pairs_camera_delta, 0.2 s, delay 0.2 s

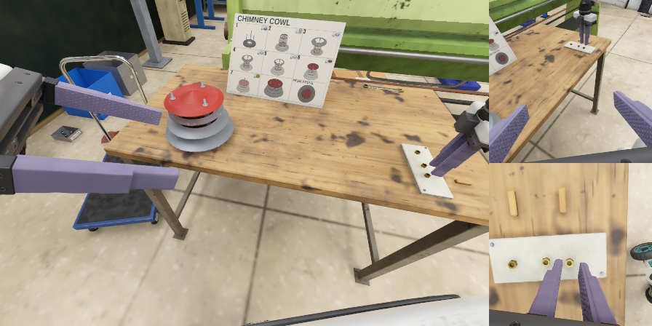R 533 12 543, 0 65 76, -42 69 -59, 25. L -114 -28 258, 79 10 60, 41 64 -65, 128. Base. Camera 476, 0 -65 -76

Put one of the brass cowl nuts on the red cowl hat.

R: position x=+1 y=+16 z=+21 rotation rx=+0.2 ry=+0.1 rz=+0.0 | base forward=+0 left=+0 turn_left=+0.0
